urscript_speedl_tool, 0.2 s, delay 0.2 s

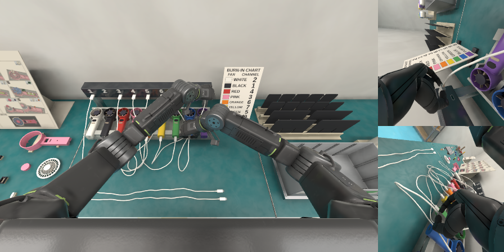R -1 575 329, 1 98 20, -100 1 0, 3, tips 16 28 91, 15 48 92, 6 38 52, -8 36 47, -18 35 43. L 76 515 513, -1 73 68, -100 0 -1, 5, tips 14 -26 90, 15 -50 92, 6 -38 53, -9 -36 47, -18 -35 43. Base. Head 0 56. Camera 695, 0 83 56, 100 0 0

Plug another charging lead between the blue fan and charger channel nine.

speedl(in_tool([0.018, -0.005, 0.121, 0.01, 0.10, -0.16]), a=5) # right
rq_move(254) # right
set_thumb([0.000, 0.000, 0.000]) # right
set_index([0.000, 0.000, 0.000]) # right
set_middle([0.000, 0.000, 0.000]) # right
set_ring([0.000, 0.000, 0.000]) # right
set_little([0.000, 0.000, 0.000]) # right
speedl(in_tool([0.031, 0.003, 0.080, 0.09, 0.18, -0.05]), a=5) # left
rq_move(255) # left
set_thumb([0.000, 0.000, 0.000]) # left
set_index([0.000, 0.000, 0.000]) # left
set_middle([0.000, 0.000, 0.000]) # left
set_ring([0.000, 0.000, 0.000]) # left
set_little([0.000, 0.000, 0.000]) # left
set_base([0.000, 0.000, 0.00])
set_head([0.00, 0.00])
